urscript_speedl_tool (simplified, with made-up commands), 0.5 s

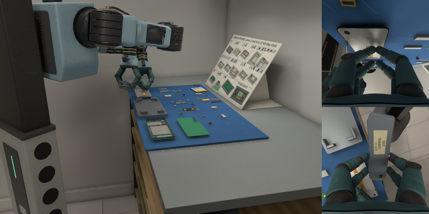R -150 327 1223, -6 97 -25, -99 -2 13, 32, tips 19 -19 130, 19 29 131, -19 32 133, -19 -21 131. L -79 359 1318, 13 76 -63, 98 -1 19, 0, tips 18 8 130, 19 -6 129, -19 -8 131, -19 9 131. Base. Camera 401, 0 33 94, 100 1 0

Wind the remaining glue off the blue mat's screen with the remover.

right: speedl(in_tool([0.000, 0.000, 0.000, 0.00, 0.00, 0.00]), a=5)
right: rq_move(217)
right: set_thumb([0.000, 0.000, 0.000])
right: set_index([0.000, 0.000, 0.000])
right: set_middle([0.000, 0.000, 0.000])
right: set_ring([0.000, 0.000, 0.000])
left: speedl(in_tool([0.000, 0.000, 0.000, 0.00, 0.00, 0.00]), a=5)
left: rq_move(251)
left: set_thumb([0.000, 0.000, 0.000])
left: set_index([0.000, 0.000, 0.000])
left: set_middle([0.000, 0.000, 0.000])
left: set_ring([0.000, 0.000, 0.000])
set_base([0.000, 0.000, 0.000])
